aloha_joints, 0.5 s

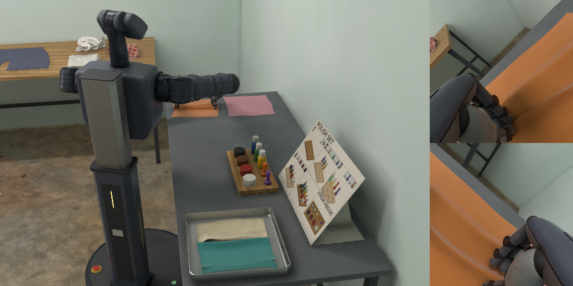R joints 74 28 -95 51 86 -31 0, 733 -202 18, 6 2 -100, 91 41 7, 18, tips 16 8 125, 22 42 122, 5 42 121, -9 40 63, -21 39 57. L joints 63 4 -79 60 22 -69 74, 675 -7 16, 7 2 -100, -98 -17 -8, 0, tips 16 -27 123, 21 -42 123, 5 -39 121, -9 -40 61, -21 -40 55. Torso joints 669. Base. Camera -1441 -721 1070, 84 20 -50, 22 -97 -1
[1.098, 0.065, -1.373, 1.043, 0.390, -1.211, 1.296, 0.00, 0.016, -0.027, 0.123, 0.021, -0.042, 0.123, 0.005, -0.039, 0.121, -0.009, -0.040, 0.061, -0.021, -0.040, 0.055, 1.292, 0.492, -1.663, 0.891, 1.503, -0.534, 0.009, 0.19, 0.016, 0.008, 0.125, 0.022, 0.042, 0.122, 0.005, 0.042, 0.121, -0.009, 0.040, 0.063, -0.021, 0.039, 0.057, 0.669, 0.000, 0.000, 0.000]

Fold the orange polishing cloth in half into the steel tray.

[1.098, 0.063, -1.374, 1.034, 0.390, -1.205, 1.292, 0.00, 0.017, -0.040, 0.120, 0.020, -0.038, 0.121, 0.005, -0.038, 0.120, -0.010, -0.041, 0.056, -0.021, -0.040, 0.052, 1.279, 0.482, -1.656, 0.874, 1.509, -0.514, -0.010, 0.00, 0.016, 0.035, 0.123, 0.022, 0.044, 0.124, 0.006, 0.044, 0.123, -0.011, 0.040, 0.064, -0.021, 0.039, 0.057, 0.669, 0.000, 0.000, 0.000]
